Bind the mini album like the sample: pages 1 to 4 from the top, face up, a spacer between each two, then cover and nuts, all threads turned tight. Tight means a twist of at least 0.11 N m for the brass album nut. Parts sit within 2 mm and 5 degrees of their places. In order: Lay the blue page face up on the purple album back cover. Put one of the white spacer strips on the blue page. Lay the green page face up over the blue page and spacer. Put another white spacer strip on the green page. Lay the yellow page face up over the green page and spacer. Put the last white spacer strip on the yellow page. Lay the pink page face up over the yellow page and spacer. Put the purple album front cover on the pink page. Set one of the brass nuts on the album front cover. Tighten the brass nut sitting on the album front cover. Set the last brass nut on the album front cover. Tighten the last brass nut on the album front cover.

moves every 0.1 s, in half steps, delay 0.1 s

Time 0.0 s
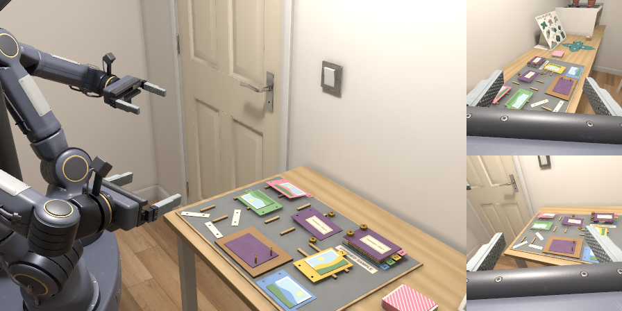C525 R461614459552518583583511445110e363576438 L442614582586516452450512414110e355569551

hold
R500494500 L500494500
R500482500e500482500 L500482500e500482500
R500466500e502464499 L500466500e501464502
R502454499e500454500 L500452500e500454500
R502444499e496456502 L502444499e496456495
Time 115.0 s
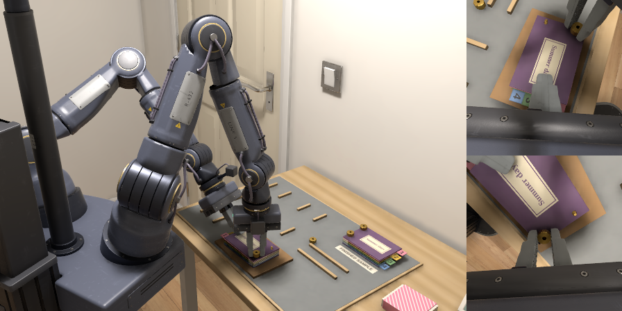C525 R512687502500600501600500493018e485556514 L503687525550576458436500423000e427590584

R497500499498614501500
R497500499498610501510
R497500499500570500506
hold
hold
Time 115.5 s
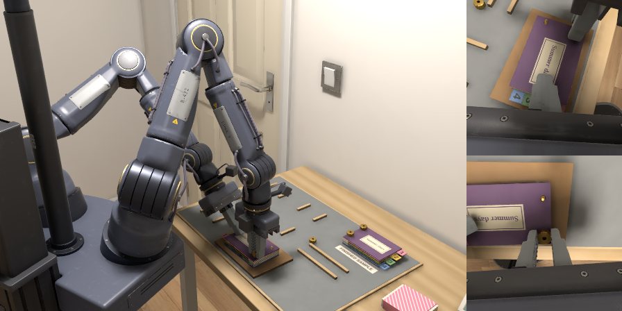C525 R512687502500600501562500422019e481561527 L503687525550576458436500423000e427590584

hold
hold
hold
hold
R497498499500454500500
R497498499500406500500
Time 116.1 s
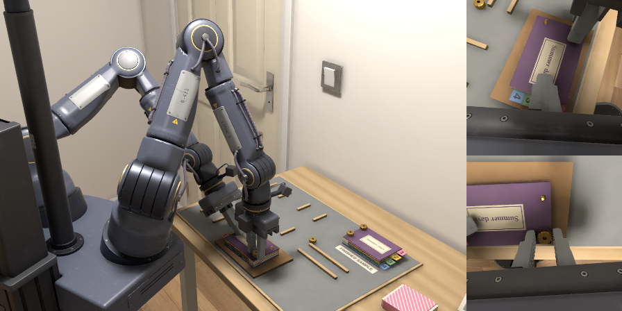C525 R512687502500600500565500424024e481561527 L503687525550576458436500423000e427590584

R499498498500386500500
R499500498500384500500
R499500498500384500500
R498498501500384500500
R498498501500384500500
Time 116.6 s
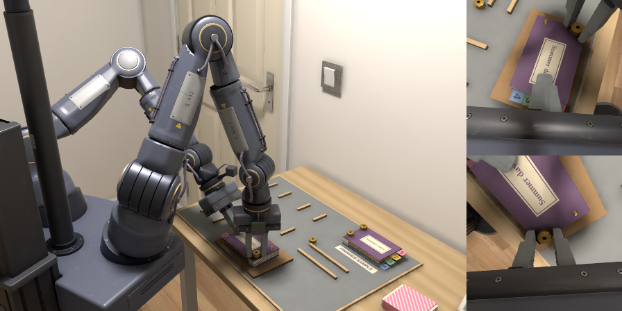C525 R512687502500600500599500517024e486556514 L503687525550576458436500423000e427590584

R497498499500384500500
R497498499500386500500
R497498499500384500500
R497500499500382500500
R499500498500382500500
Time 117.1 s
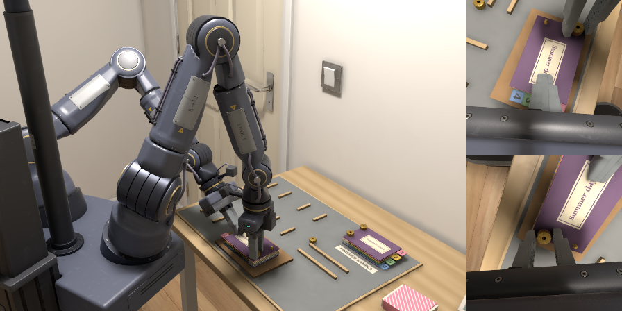C525 R512687502500600500534500594024e489553503 L503687525550576458436500423000e427590584

R499498498500384500500
R498498501500384500500
R497498499500384500500
R497500499500384500500
R497500499500384500500
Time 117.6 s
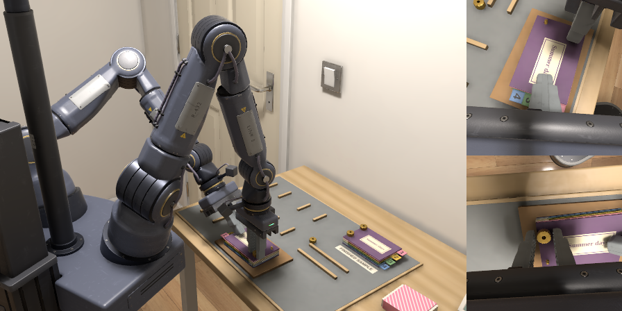C525 R512687502500600500434500575024e492553494 L503687525550576458436500423000e427590584

R497498499500386500500
R497498499500384500500
R497498499500382500500
R498498501500384500500
R500498500500382500500
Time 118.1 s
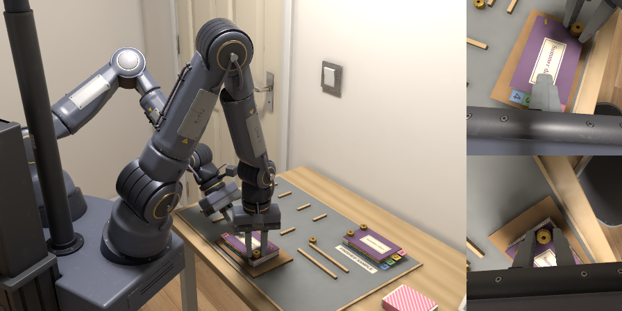C525 R512687502500600500402500480024e495553487 L503687525550576458436500423000e427590584

R499500498500384500500
R497500499500384500500
R497498499500384500500
R497498499500386500500
R497498499500384500500
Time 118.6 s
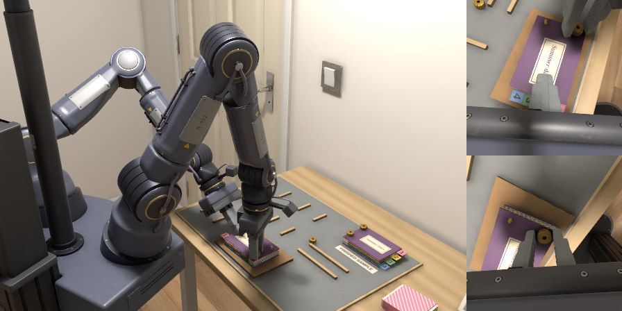C525 R512687502500600499479500402024e497555479 L503687525550576458436500423000e427590584

R498498501500382500500
R498498501500384500500
R498500501500390500476
R497500499502430499500
hold
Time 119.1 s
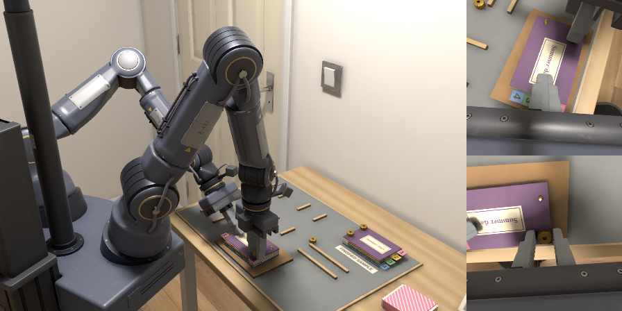C525 R512687502500600500566500425024e499556475 L503687525550576458436500423000e427590584

R497498499500496500500
hold
R498498501
R498498501500508500500
R498498501500546500500
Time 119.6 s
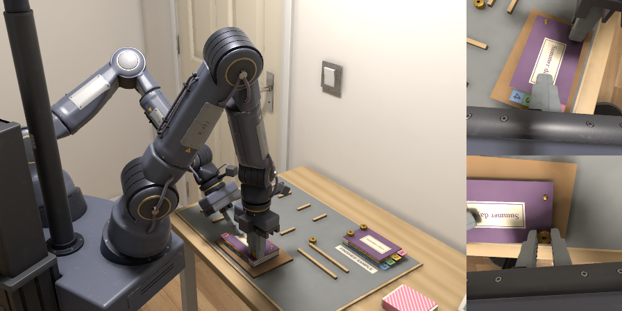C525 R512687502500600500567500426018e499556475 L503687525550576458436500423000e427590585

R498498501500590500500e494494520
R498498501500612500500
R498498501500614500500
R498498501500616500500
R498500501500616500500
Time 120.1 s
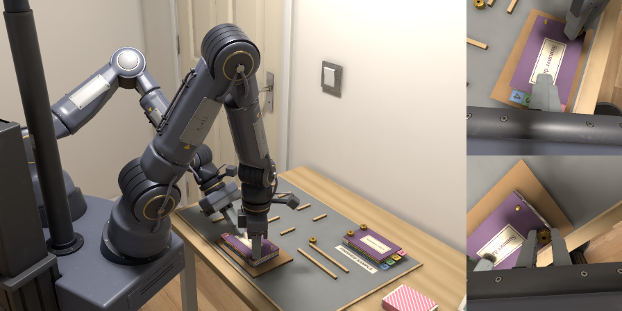C525 R512687502500600500480500402017e498555480 L503687525550576458436500423000e427590585

R498498501500618500500
R498498501499614498500
R497498499499616498500
R497500499500616500500
R497498499500616500500
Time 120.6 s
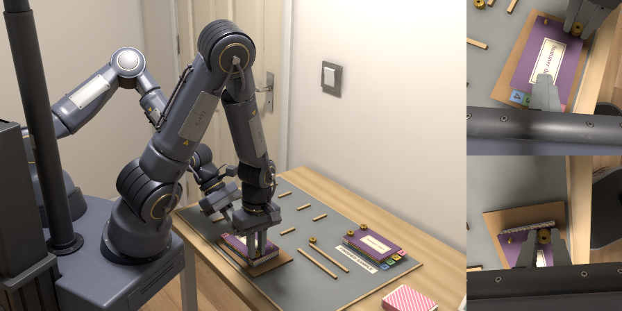C525 R512687502500600500409500460018e496554485 L503687525550576458436500423000e427590585

R497498499500614500500
R497500499500614500500
R497500499500616500500
R497498499500616500500
R497498499500614500500e488500536
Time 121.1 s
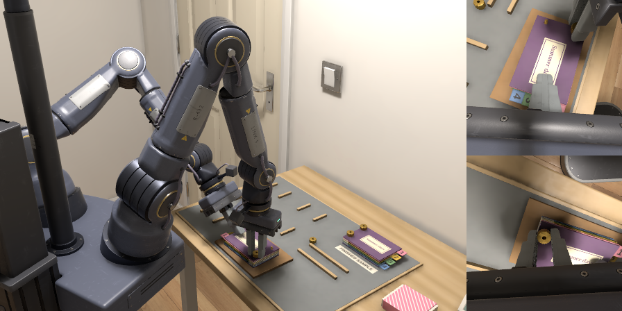C525 R512687502500600500419500559017e494553491 L503687525550576458436500423000e427590584

R497498499500614500500
R497500499500616500500
R497500499500616500500
R497498499500614500500
R497498499500612500500
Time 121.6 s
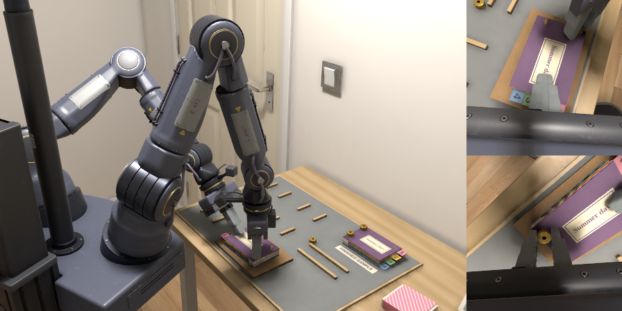C525 R512687502500600500510500599017e491553499 L503687525550576458436500423000e427590584

R496500500500616500500
R496500502500618500500
R498498501500614500500
R498498501500614500500
R498498501500616500500
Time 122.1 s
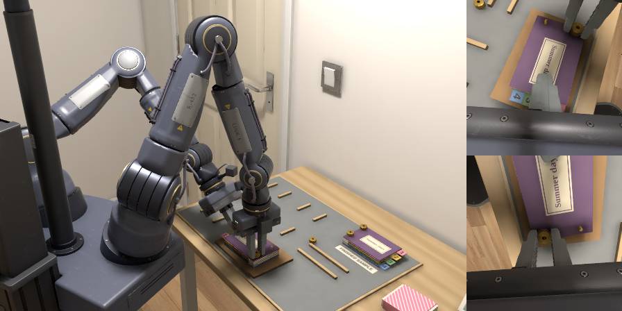C525 R512687502500600500591500542018e488554508 L503687525550576458436500423000e427590584

R498500501500616500500
R497500499500618500500
R497500499500616500500
R497498499500608500500
R497498499500570500500
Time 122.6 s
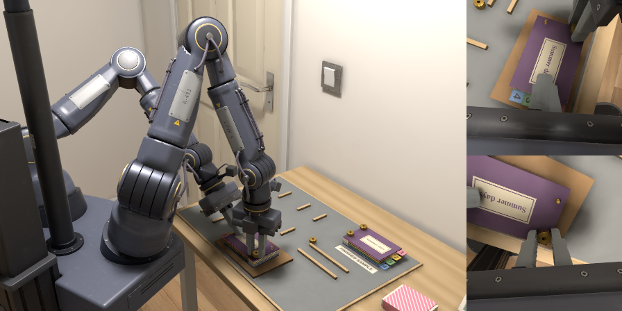C525 R512687502500600500582500442018e483559522 L503687525550576458436500423000e427590584

R497500499500526500500
R497500499500506500500
hold
R497500499500504500500
R497500499500520500500
R497500499500536500510
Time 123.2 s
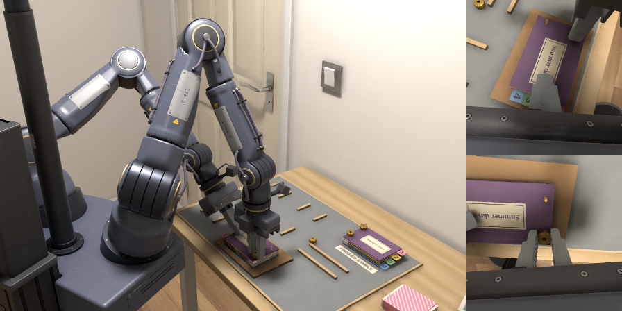C525 R512687502500600500568500426018e481561526 L503687525550576458436500423000e427590584

R497500499500530500506
hold
hold
hold
hold
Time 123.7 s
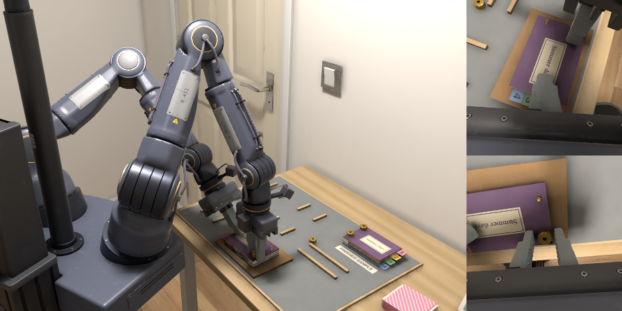C525 R512687502500600500554500416024e480562529 L503687525550576458436500423000e427590584

hold
hold
R500478500
R506462504500498500504
R532464521500486500500
R561476538500474500500
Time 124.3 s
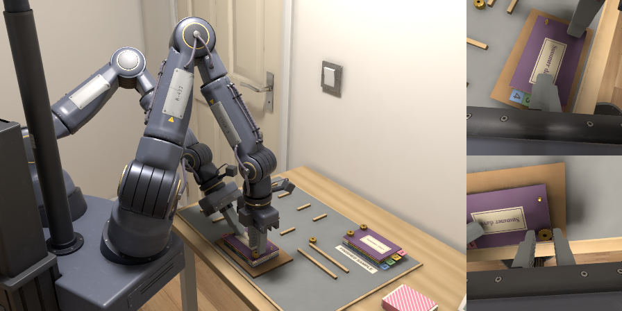C525 R513682503500600500555500417024e476560529 L503687525550576458436500423000e427590584

R588484552500466500500
R598490560500462500500
R602494563500458500500e539540526
R599494562502458499500
R589500554502462499500
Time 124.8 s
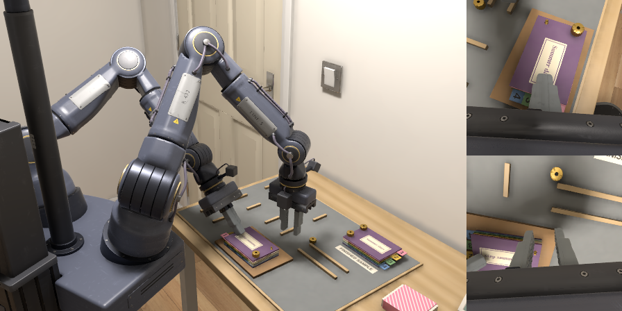C525 R537679518499600499579500439028e481567535 L503687525550576458436500423000e427590584

R574508545501468497500
R544518528501480497500
R523522516
R507516506
hold
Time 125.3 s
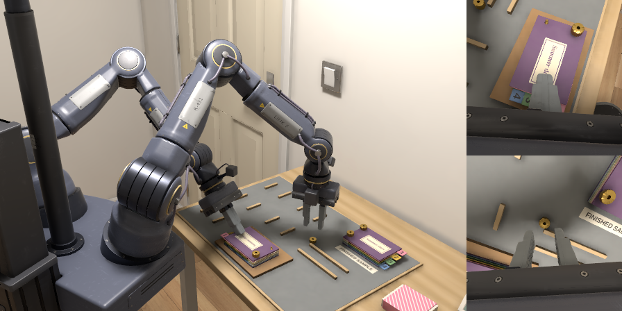C525 R551683527500600500590500456028e491576537 L503687525550576458436500423000e427590584

R497500499
hold
R497502499
R497518499
R497536499
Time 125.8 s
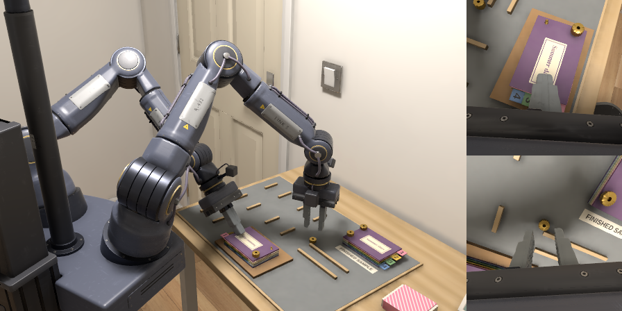C525 R551685527500600500590500456028e491576538 L503687525550576458436500423000e427590584

R497538499
R497532499500500500500
R497528499
R498524501
R499514498500500500500
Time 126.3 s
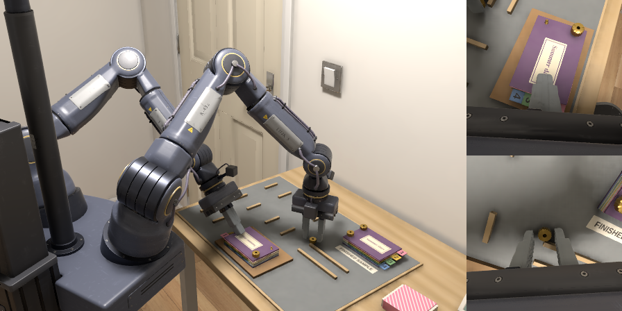C525 R551694527500600500590500455028e495581539 L503687525550576458436500423000e427590584

hold
hold
R498498501500500500482
hold
R497498499
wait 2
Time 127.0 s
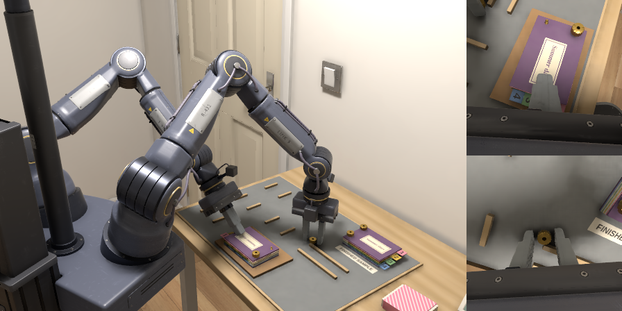C525 R551695527500600500590500455022e496582539 L503687525550576458436500423000e427590584

hold
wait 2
R498476501
R497454499500496500500
R491444495500480500500
R485448491500460500500e477460480
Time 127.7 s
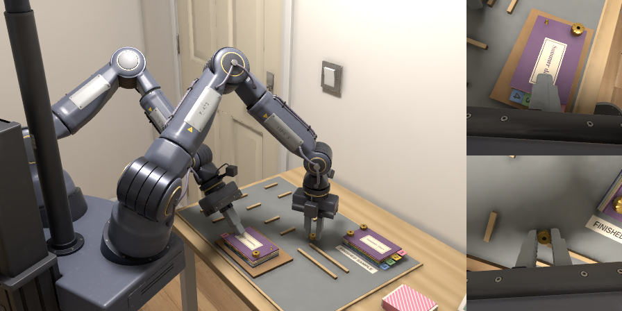C525 R551689526500600500591500458018e493577537 L503687525550576458436500423000e427590584

R482464490500432500500e487462473
R482476489500406500500
R482488489500394500500
R479490488500392500500
R476492487500392500500
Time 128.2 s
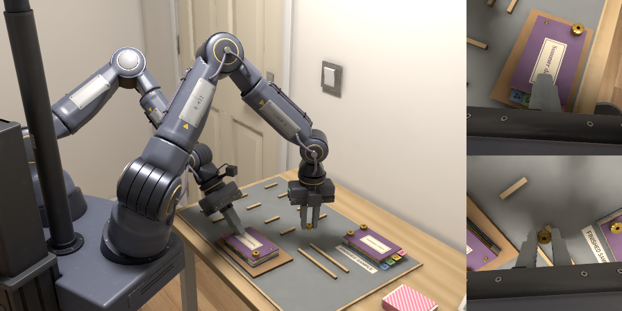C525 R547682524500600500598500520018e491568529 L503687525550576458436500423000e427590584

R476492487500392500500
R476492487500394500500
R476492487500396500500
R474492488500394500500
R476490487500392500500
